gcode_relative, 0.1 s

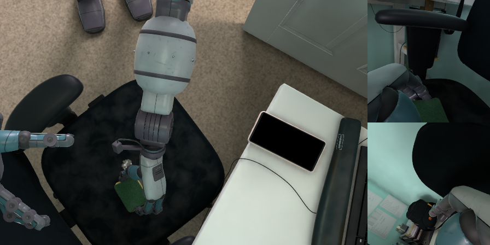R 671 -114 980, 55 83 -4, 83 -55 -4, 119, tips 21 -14 152, 30 130 154, 6 130 155. L 757 -51 516, 18 -59 -79, -96 -28 0, 77, tips 22 -9 153, 30 -105 154, 6 -108 155. Camera 688 114 1678, -7 2 -100, 26 96 0

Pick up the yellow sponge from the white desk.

T2 G91 G1 X-0.9 Y-6.4 Z-0.9 A0.0 B0.0 C0.0 S61.9
